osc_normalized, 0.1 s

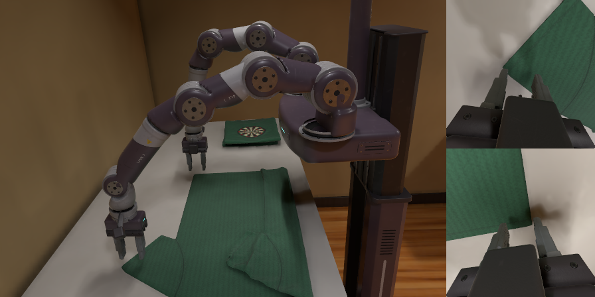R 467 -249 50, 2 0 -100, 100 -1 2, 44. L 583 252 50, 3 0 -100, -100 0 -3, 44. Base. Camera 245 965 657, 8 -91 -40, -100 -5 -8

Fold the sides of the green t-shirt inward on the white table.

[-0.013, 0.005, -0.006, 0.000, 0.000, 0.000, 0.12, -0.008, 0.000, -0.008, 0.000, 0.000, 0.000, 0.07, 0.000, 0.000, 0.000]
